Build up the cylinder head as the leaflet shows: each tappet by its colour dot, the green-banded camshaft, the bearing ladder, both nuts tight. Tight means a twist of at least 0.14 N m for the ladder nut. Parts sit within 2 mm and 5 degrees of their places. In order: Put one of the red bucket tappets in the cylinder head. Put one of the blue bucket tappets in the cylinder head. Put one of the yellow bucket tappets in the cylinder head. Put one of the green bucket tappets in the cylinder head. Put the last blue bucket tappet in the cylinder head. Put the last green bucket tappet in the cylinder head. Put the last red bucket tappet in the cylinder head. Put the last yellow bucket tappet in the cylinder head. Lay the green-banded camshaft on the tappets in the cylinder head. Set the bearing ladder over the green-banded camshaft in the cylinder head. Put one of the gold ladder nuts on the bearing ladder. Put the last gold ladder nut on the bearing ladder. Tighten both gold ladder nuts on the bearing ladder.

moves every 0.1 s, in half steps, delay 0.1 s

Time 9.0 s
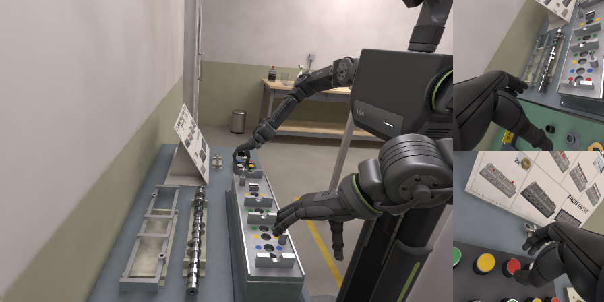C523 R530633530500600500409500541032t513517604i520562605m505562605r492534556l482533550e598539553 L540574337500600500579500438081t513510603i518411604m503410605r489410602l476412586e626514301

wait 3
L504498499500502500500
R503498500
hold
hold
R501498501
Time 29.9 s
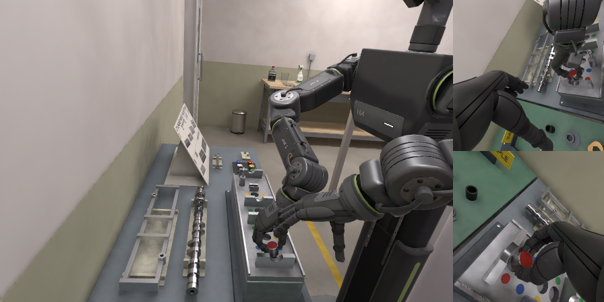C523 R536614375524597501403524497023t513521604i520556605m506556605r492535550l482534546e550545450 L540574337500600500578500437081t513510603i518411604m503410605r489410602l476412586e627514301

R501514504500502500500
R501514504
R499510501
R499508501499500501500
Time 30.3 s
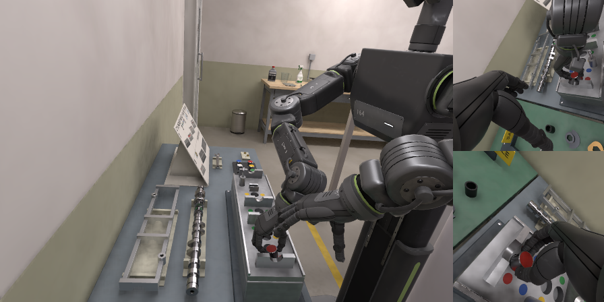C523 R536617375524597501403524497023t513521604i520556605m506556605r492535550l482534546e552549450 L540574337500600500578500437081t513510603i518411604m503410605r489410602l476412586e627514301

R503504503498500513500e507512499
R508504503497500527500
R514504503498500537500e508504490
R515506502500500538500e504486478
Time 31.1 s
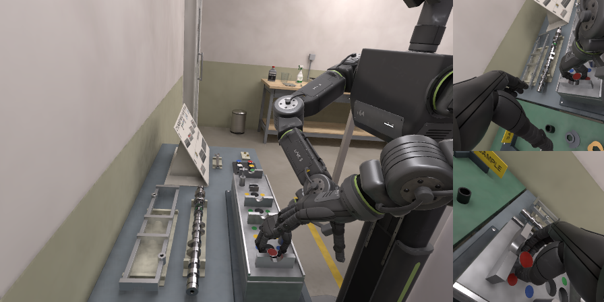C523 R537620375500600500400500497023t512521604i520556605m506556605r492535550l482534546e553549448 L540574337500600500578500437081t513510603i518411604m503410605r489410602l476412586e627514301

hold
hold
hold
hold
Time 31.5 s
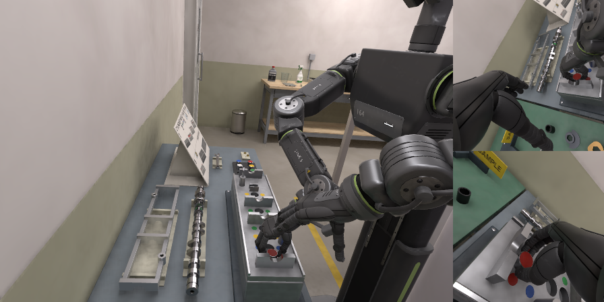C523 R537620375500600500400500497023t512521604i520556605m506556605r492535550l482534546e553549448 L540574337500600500578500437081t513510603i518411604m503410605r489410602l476412586e626514301

hold
Rt501503500i500499500m500498499
Rt500499500i500499500m500499500
Ri500501500m500501500
Rt500499500i500502500m500502500
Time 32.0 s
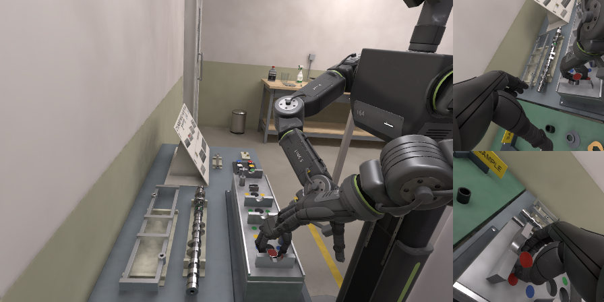C523 R537620375500600500400500497024t513520605i520556605m506556605r492535550l482534546e553549447 L540574337500600500578500437081t513510603i518411604m503410605r489410602l476412586e627514301

Rt500498500i500503500m500503500
Rt500497500i500503500m500503500
Ri500503500m500504500r500500501l500500501
Rt500499500r500500502
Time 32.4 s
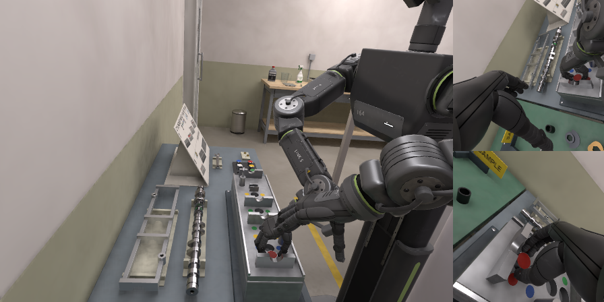C523 R537620375500600500400500497029t512518605i520559605m506559606r492535550l482534546e553549447 L540574337500600500578500437081t513510603i518411604m503410605r489410602l476412586e627514301

Ri500502500r500500503
Rl500500501
R501482501l500500501e493478493
R501452501r500500502l500500501e479442486
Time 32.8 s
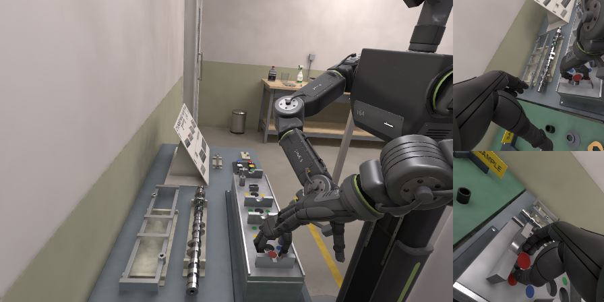C523 R537620375500600500400500497032t512517605i520561605m506562606r492534553l482534547e553549448 L540574337500600500578500437081t513510603i518411604m503410605r489410602l476412586e627514301

R500420503l500500501e467402484
R498396504r500499502l501499502e465382486
R497396527l501499502e463380504
R498414564e459392538
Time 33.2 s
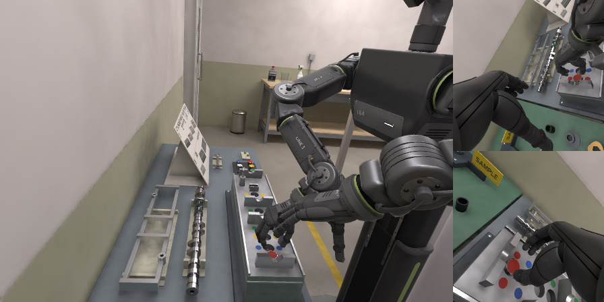C523 R537609375500600499400500497032t512517605i520562605m506562606r492534555l482534548e548536446 L540574337500600500578500437081t513510603i518411604m503410605r489410602l476412586e626514301

R497442606e454414572
R495470637e456436594
R496488653e465428595 Le499498501
R496496658e476418587
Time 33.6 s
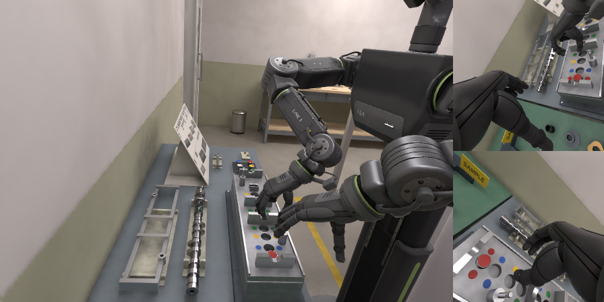C523 R536598389500600499400499497032t512517605i520562605m506562606r492534556l482533549e541520456 L540574337500600500578500437081t513510603i518411604m503410605r489410602l476412586e627514301

R495498661e483428594
R497498663e488448608
R497498663e493464626
R497498663e502480639
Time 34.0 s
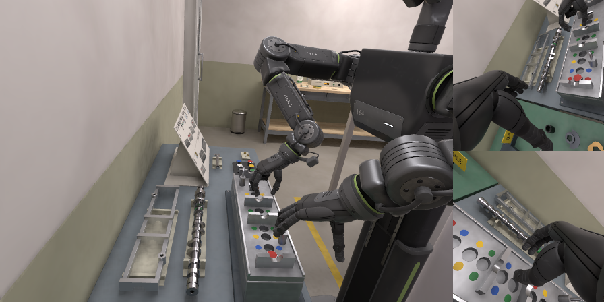C523 R535597416500600499400499497032t512517605i520562605m506562606r492534556l482533549e537508473 L540574337500600500578500437081t513510603i518411604m503410605r489410602l476412586e627514301

R497500663e513488651
R497500663
R497500660e550510682
R498500658e581532705
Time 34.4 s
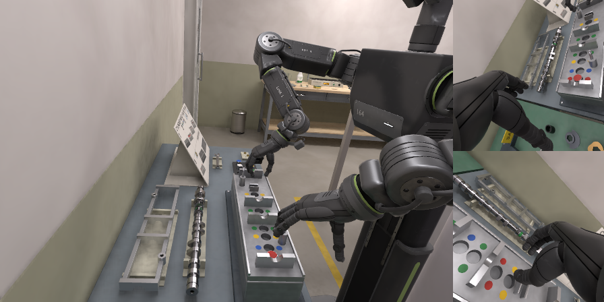C523 R535597443500600499400500497032t512517605i520562605m506562606r492534556l482533549e539505498 L540574337500600500578500437081t513510603i518411604m503410605r489410602l476412586e627514301

R500504657e616552713
R501510659e653562707
R507526653e673570675 Le496498501
R516550645e672568633
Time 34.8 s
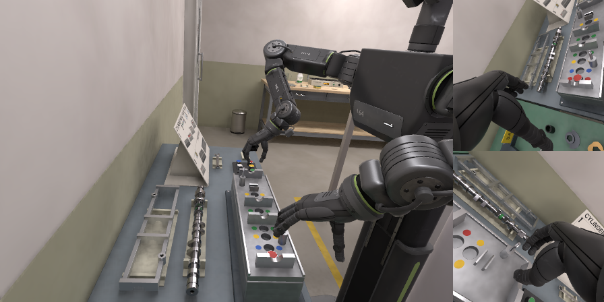C523 R534598469501600499400501497032t512517605i520562605m506562606r492534556l482533549e557511534 L540574337500600500578500437081t513510603i518411604m503410605r489410602l476412586e627514301

R524576630e645560587
R533600613e601548549
R538616595e563542524
R543622583e531540507
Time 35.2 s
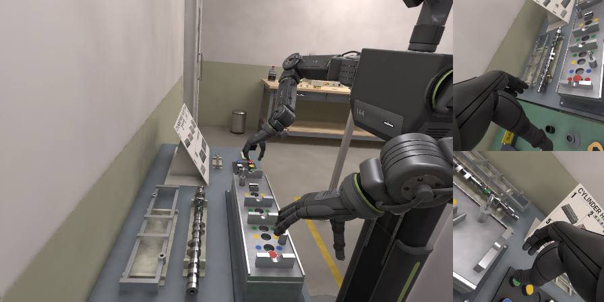C523 R538609492501600499400501497032t512517605i520562605m506562606r492534556l482533549e582522552 L540574337500600500578500437081t513510603i518411604m503410605r489410602l476412586e626514301

R542612570e511538498
R536590554e504532496
R525560537
hold
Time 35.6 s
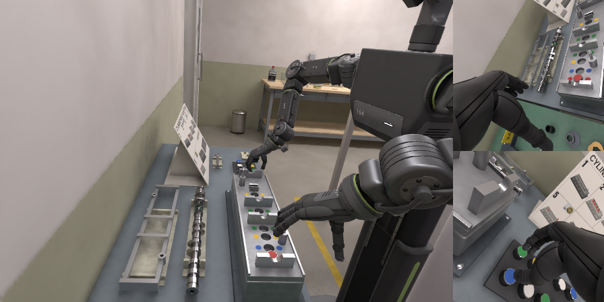C523 R544629505500600500400500497032t512517605i520562605m506562606r492534556l482533549e586529552 L540574337500600500578500437081t513510603i518411604m503410605r489410602l476412586e626514301

hold
R503502500
hold
hold
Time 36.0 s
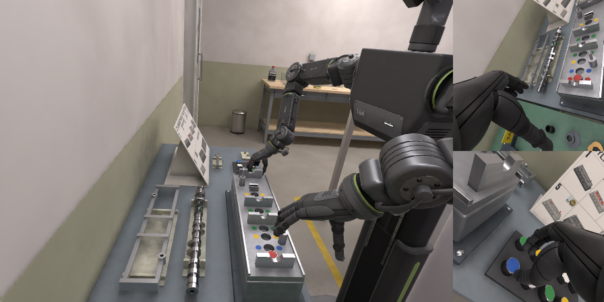C523 R546632507500600499400500497032t512517605i520562605m506562606r492534556l482533549e586530552 L540574337500600500578500437081t513510603i518411604m503410605r489410602l476412586e626514301

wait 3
R501500499
hold
R501500499
hold
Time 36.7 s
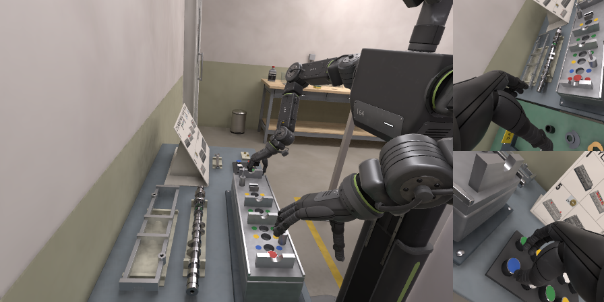C523 R546633507500600500400500497032t512517605i520562605m506562606r492534556l482533549e586530552 L540574337500600500578500437081t513510603i518411604m503410605r489410602l476412586e626514301

hold
R503520500
R504542499501500501500
R504554499
R501550499
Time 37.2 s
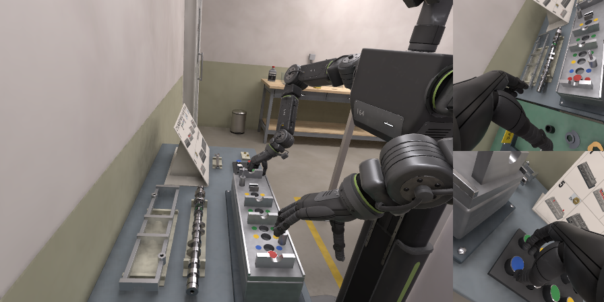C523 R546637506500600500400500497032t512517605i520562605m506562606r492534556l482533549e585532551 L540574337500600500578500437081t513510603i518411604m503410605r489410602l476412586e626514301

R501532499
hold
hold
hold
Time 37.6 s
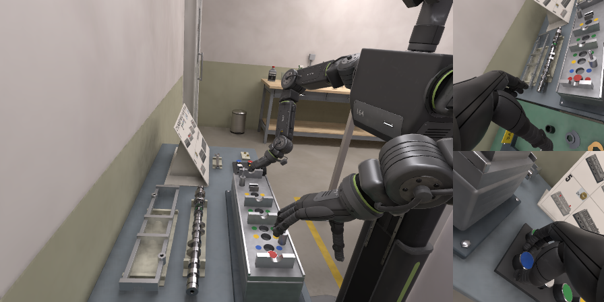C523 R546642506500600500400500497032t512517605i520562605m506562606r492534556l482533549e582537548 L540574337500600500578500437081t513510603i518411604m503410605r489410602l476412586e626514301

hold
hold
Rt500506500i500495500m500494500
hold
Rt500506500i500495500m500494500
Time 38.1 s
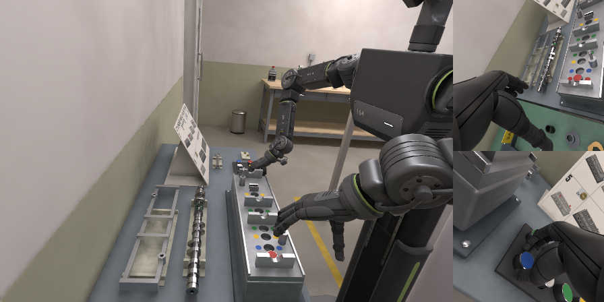C523 R546642506500600500400500497028t513519605i520560605m506559606r492534556l482533549e582537548 L540574337500600500578500437081t513510603i518411604m503410605r489410602l476412586e626514301

Rt500501500i500495500m500499500
Ri500495500
Ri500495500
Rt500506499i500499500m500496499
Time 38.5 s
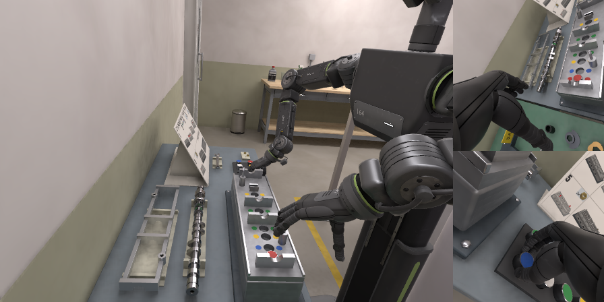C523 R546642506500600500400500497024t512520605i520555606m506558606r492534556l482533549e582537548 L540574337500600500578500437081t513510603i518411604m503410605r489410602l476412586e626514301

Rt501510498i500499499m500495498r500500498l500500498
R501488501t501508498i500500499m500497499
R501468501i499498499m499496499r500500497
R499436499l500500498
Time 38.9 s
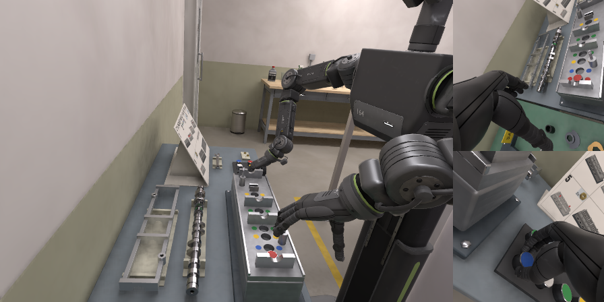C523 R546641506500600500400500497022t513522605i520555605m506557606r492533554l482533548e582537548 L540574337500600500578500437081t513510603i518411604m503410605r489410602l476412586e626514301

R493404495t500506499i499497499r500500498
R481376485
R465362470t500507499r500501499
R451358452i500497500r500501499
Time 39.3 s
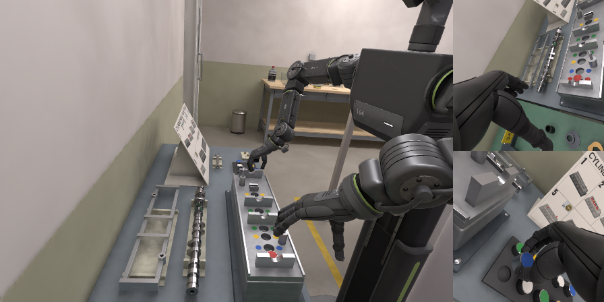C523 R544625505500600500400500498022t513521605i520555605m505557606r492533552l482533546e588529553 L540574337500600500578500437081t513510603i518411604m503410605r489410602l476412586e626514301

R446360438499498499500t500508498m500495498r500501499l500501499
R452378414r500501498
R464406387500502494500e417502468
R481442360500506492500
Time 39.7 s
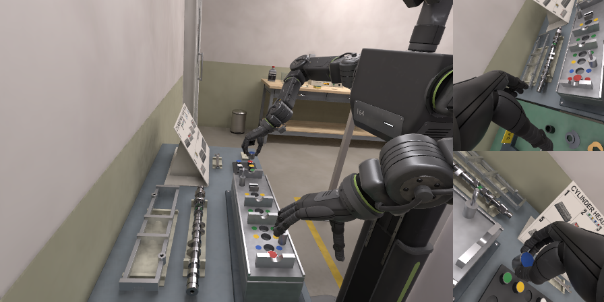C523 R535603493500600500400500497021t513521605i520555606m505557606r492535550l482534545e590523554 L540574337500600500578500437081t513510603i518411604m503410605r489410602l476412586e626514301

R494470345499508490500
R503488337499508490500
R508496333499508490500e348522360
R510498333498508489500e349484329
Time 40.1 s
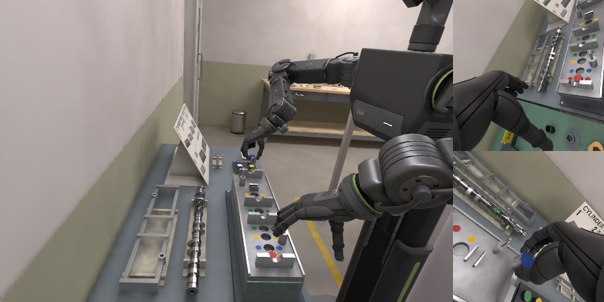C523 R533597467506600499400507502021t513521604i520555606m505557606r492535550l482534545e567528542 L540574337500600500578500437081t513510603i518411604m503410605r489410602l476412586e626514301

R510496336499508490500e362448304
R509496338499508490500e389432292
R509496338500508492500e419424290
R509496338499508490500e453424288
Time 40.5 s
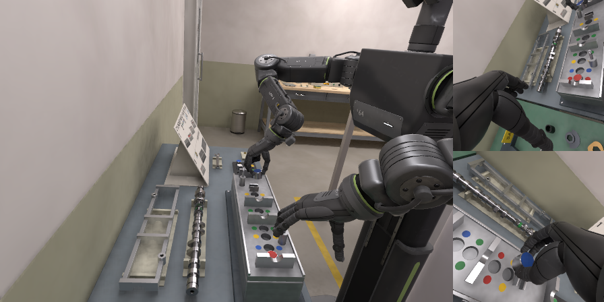C523 R534598439513599498401513507021t513522604i520555606m505557606r492535550l482534545e543523511 L540574337500600500578500437081t513510603i518411604m503410605r489410602l476412586e627514301

R509496338499508490500e479448302
R509496338499508490500e499478327
R509496338499508490500e516504342 Le496500498
R510502342498508491500e525536364 Le496504498
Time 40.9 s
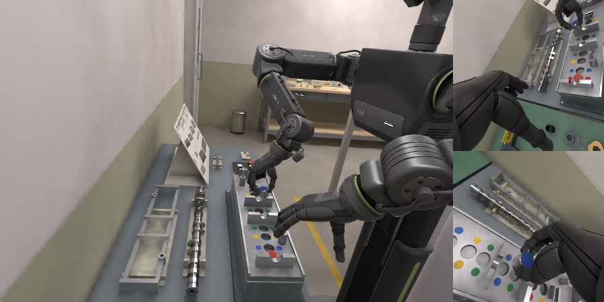C523 R534597411518598498403518512021t513522604i520555606m505557606r492535550l482534545e536513477 L540574337500600500578500437081t513510603i518411604m503410605r489410602l476412586e627514301

R510510348496508490500t499507499i499497499m501495499e532574387
R508530379496506493500e535600414
R508560425e533612451
R507580469e529606479
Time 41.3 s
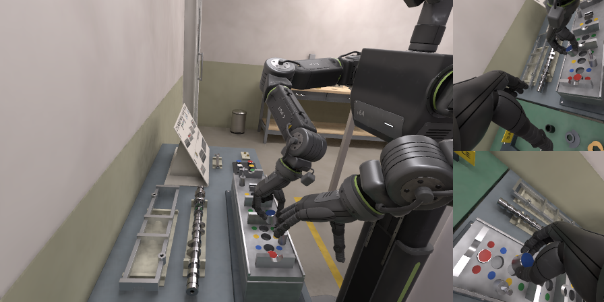C523 R535600386524597497404524517022t512521605i520554605m506557606r492535550l482534545e541522456 L540574337500600500578500437081t513510603i518411604m503410605r489410602l476412586e627514301

R507584493e527596494
R506566503499500501500e523572498
hold
R503516506
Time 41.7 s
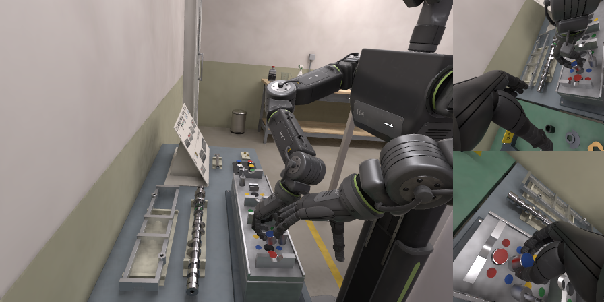C523 R536613383524597496405525517022t512521605i520554605m506557606r492535550l482534545e546538453 L540574337500600500578500437081t513510603i518411604m503410605r489410602l476412586e627514301

hold
hold
R501500504
hold
Rt501508498
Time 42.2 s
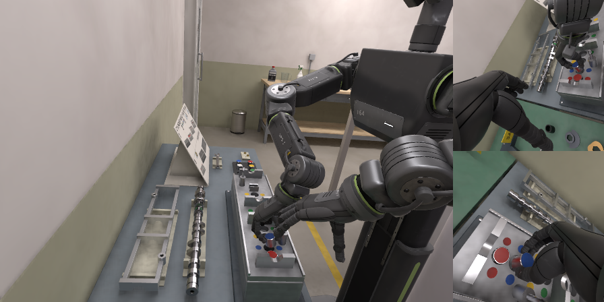C523 R536614383524597496404524517022t512521605i520554605m506557606r492535550l482534545e546540453 L540574337500600500578500437081t513510603i518411604m503410605r489410602l476412586e627514301

R501498504
hold
R501498504
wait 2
R503506503
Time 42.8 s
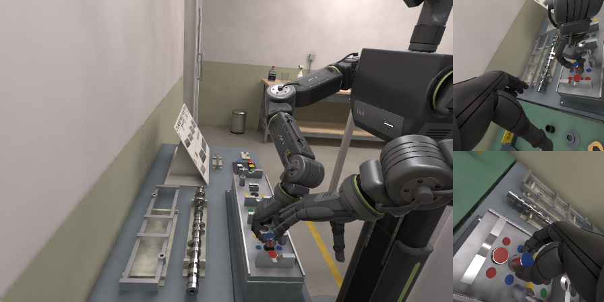C523 R536614384524597496404524517022t512521605i520554605m506557606r492535550l482534545e546541454 L540574337500600500578500437081t513510603i518411604m503410605r489410602l476412586e627514301

R501514501500502500500e508520500
R501518501e511528501
R500516503e511528501
R498512504e510522505
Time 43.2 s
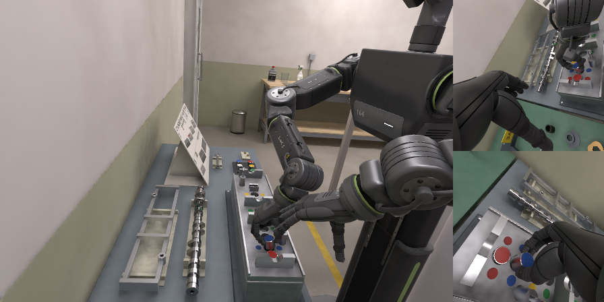C523 R536617383524597496405524518022t512521605i520554605m506557606r492535550l482534545e547543454 L540574337500600500578500437081t513510603i518411604m503410605r489410602l476412586e627514301

R498508504500500503500
R501504501499500514500e503496489
R508504500503500527500t502508499m499495498e503474470
R514504501505500536500e507460448
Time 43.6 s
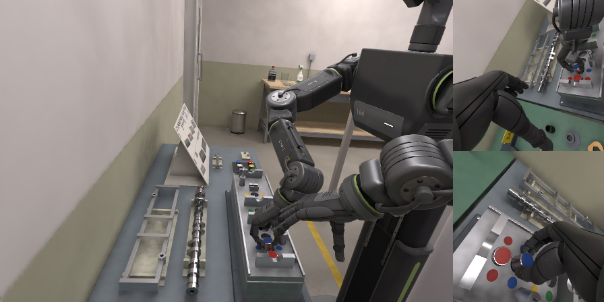C523 R536618383520598496404520518022t512521605i520554605m506557606r492535550l482534545e548546454 L540574337500600500578500437081t513510603i518411604m503410605r489410602l476412586e627514301

R515506502507500537500e513454440
R510506502506500527500e514466452
R506504503
R503502503
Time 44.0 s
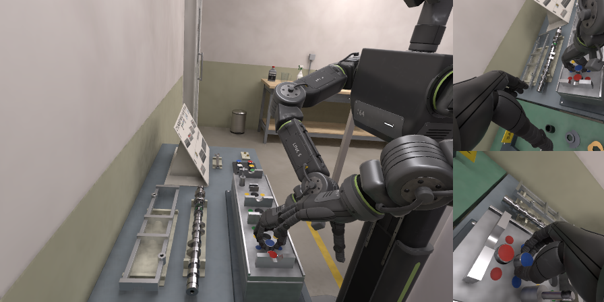C523 R537620383501600500402501518021t514521605i519555605m505556606r492535550l482534545e549539446 L540574337500600500578500437081t513510603i518411604m503410605r489410602l476412586e627514301

Rt499508498i500497499
hold
hold
hold
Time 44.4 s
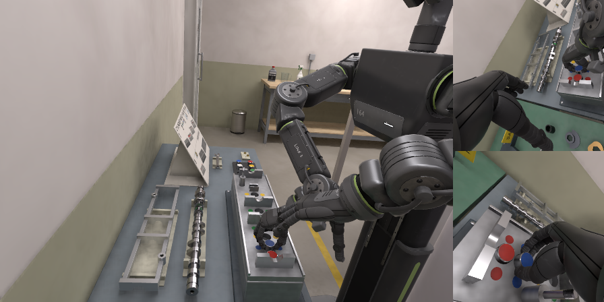C523 R537620383500600500402500518021t513521605i520554605m505556606r492535550l482534545e550538444 L540574337500600500578500437081t513510603i518411604m503410605r489410602l476412586e626514301

hold
Rt499506499i500498500m500496499
Rt500502500i500499500m500499500
Rt500499500i500501500m500501500
